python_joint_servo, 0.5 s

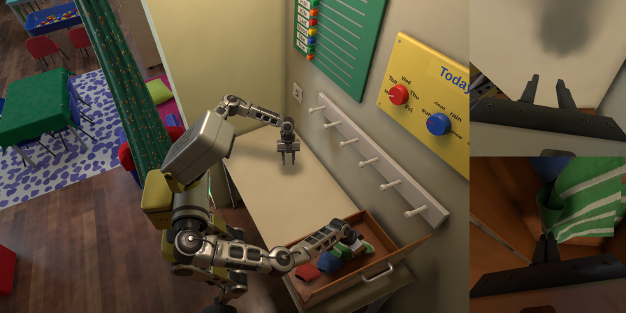R joints 69 10 -85 42 -132 55 20, 677 -141 72, 52 -10 -85, -32 90 -30, 3. L joints 81 63 -100 83 109 -67 99, 455 328 113, -3 -34 -94, 100 -8 0, 36. Torso joints 398. Base. Camera 288 -614 1284, -7 66 -75, 99 -4 -12
right.servo_j([1.201, 0.179, -1.479, 0.739, -2.302, 0.957, 0.358])
right.gripper.move(0.003)
left.servo_j([1.406, 1.101, -1.748, 1.455, 1.898, -1.162, 1.726])
left.gripper.move(0.036)
torso.move(0.398)
base.move(0.000, 0.000, 0.000)

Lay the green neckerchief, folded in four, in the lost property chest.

right.servo_j([1.151, 0.090, -1.503, 0.489, -2.328, 0.815, 0.285])
right.gripper.move(0.006)
